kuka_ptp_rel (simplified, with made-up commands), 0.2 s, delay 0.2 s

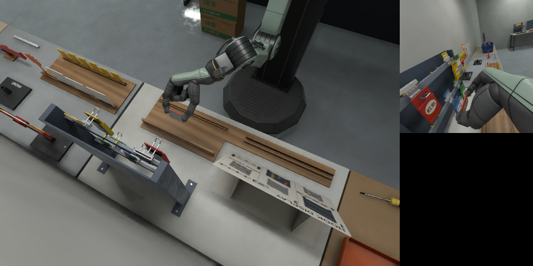R joints -3 24 113 -38 -88 91, 731 -89 327, 75 3 -66, 5 -100 1, 28, tips 20 23 149, 19 86 150, 8 54 76, -14 52 67. Torso joints 608. Base. Camera 972 217 997, -30 -28 -91, -53 85 -8

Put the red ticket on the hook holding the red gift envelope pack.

PTP_REL {A1 -0.51, A2 5.54, A3 -4.52, A4 -0.45, A5 -0.26, A6 0.23}
GRIP(13.4)
